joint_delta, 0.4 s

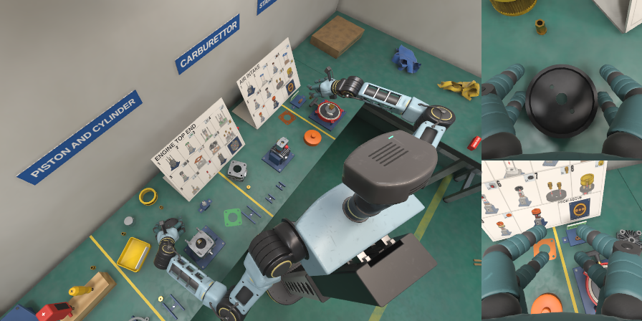R joints 71 78 -79 103 -120 40 -57, 602 -378 252, 74 7 -67, 9 -100 0, 32, tips 19 -24 131, 19 24 131, -19 24 131, -19 -24 131. L joints -24 31 31 90 -108 53 -144, 409 502 26, 67 -17 -72, -24 -97 0, 84, tips 18 50 131, 19 -50 131, -19 -53 131, -19 53 131. Torso joints 792. Base. Camera 56 337 1144, 38 -22 -90, -49 -87 0

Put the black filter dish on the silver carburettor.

R499500499500499498501501t500500500i500501500m500500500r500500500 L488503524539497527524501t500500500i500499500m500504500r500496500 T501 B500500500
